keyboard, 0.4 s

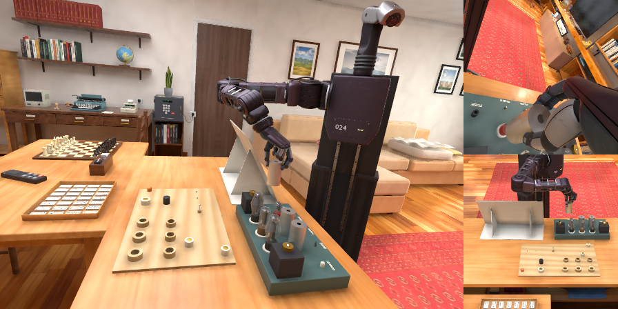R 157 234 729, 0 100 -1, 94 -1 -35, 33, tips 13 14 104, 20 60 105, 5 59 105, -9 36 47, -18 35 43. Base. Camera 1259, 2 28 96, 100 -8 0

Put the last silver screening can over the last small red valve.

> d15 f30 s11 q8 x15
